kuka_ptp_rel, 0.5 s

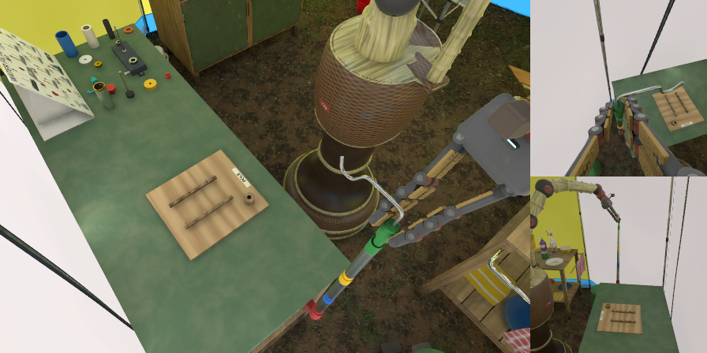R joints -58 32 -5 71 -39 66 -107, 569 566 609, 64 -5 -77, -7 -100 1, 19. Torso joints 346. Base. Camera 798 630 1000, -26 -44 -86, -88 48 2

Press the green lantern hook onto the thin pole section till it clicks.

PTP_REL {A1 -0.03, A2 -0.42, A3 1.72, A4 2.63, A5 -1.21, A6 -3.01, A7 2.78}
GRIP(0.4)
